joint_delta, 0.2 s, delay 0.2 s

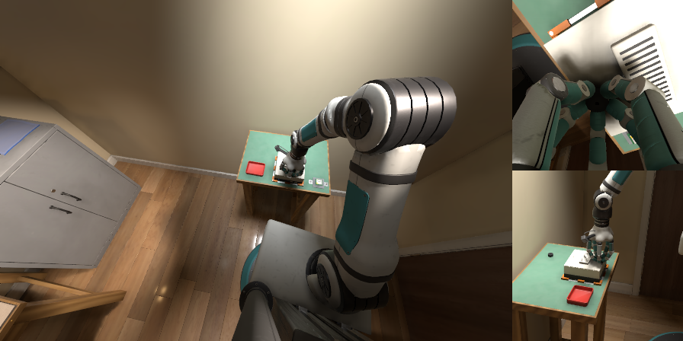R joints -23 29 120 0 31 98, 474 178 83, 0 0 -100, 26 -96 0, 20, tips 0 -19 146, 17 -5 146, 10 14 146, -10 14 146, -17 -6 147. Torso joints 704. Camera 6 209 834, 48 16 -86, 31 -95 0

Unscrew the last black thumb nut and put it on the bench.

R500499501500499007485t500509496i487502493m495492495r507490494l513506493
